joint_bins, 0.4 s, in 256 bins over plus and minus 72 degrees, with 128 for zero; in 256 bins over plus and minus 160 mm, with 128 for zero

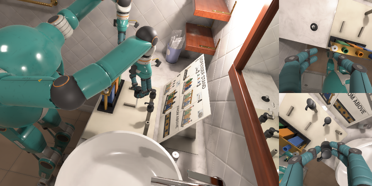R joints 128 43 -72 74 -74 104 -74, 538 -50 233, 1 0 -100, 71 -70 1, 22, tips 0 -20 145, 12 18 145, -12 20 146. L joints 135 96 -83 121 -61 99 -23, 383 281 227, 1 -1 -100, 20 -98 1, 42, tips 0 30 146, 12 -29 147, -12 -29 146. Torso joints 414. Base. Camera 583 -647 773, -5 73 -68, 98 18 12

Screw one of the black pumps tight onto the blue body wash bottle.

136 123 132 148 138 126 157 14 128 130 127 128 126 127 128 126 127 128 128 128 128 128 128 128 84 128 128 128 128 128 128 128 128 128 127 128 128 128
